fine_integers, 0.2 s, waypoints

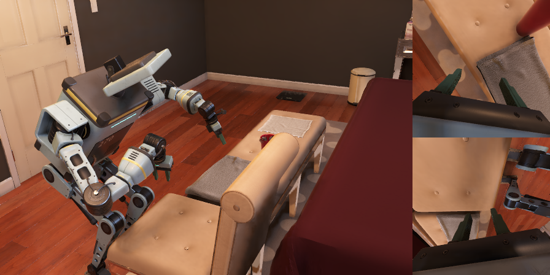R 400 -30 683, -13 31 -94, -96 -29 3, 43. L 385 573 605, 27 27 -92, 71 -71 1, 86. Camera 1291 -1218 1546, -44 79 -42, 88 47 -4
39977,-2976,68250,-23544,17581,4294,4266,38460,57328,60488,-27219,-11308,-5439,8569

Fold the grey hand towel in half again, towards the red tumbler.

39974,-2952,68247,-23544,17579,4300,4266,40039,57341,57086,-27285,-11346,-5361,7970
